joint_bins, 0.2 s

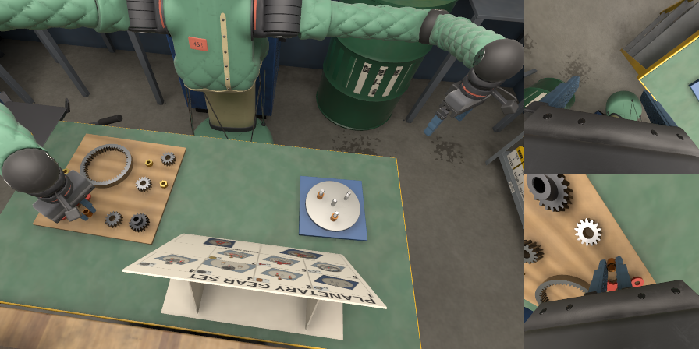R joints 123 45 -125 104 -70 75 -10, 769 -251 46, 0 0 -100, 86 -50 0, 15. L joints 128 99 -103 112 -86 114 -135, 494 704 130, 0 0 -100, 50 -87 0, 110. Torso joints 480. Camera 1044 203 746, -50 -1 -86, -4 100 2

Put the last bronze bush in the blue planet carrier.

133 128 133 126 133 137 127 0 128 128 128 128 128 128 128 255 128
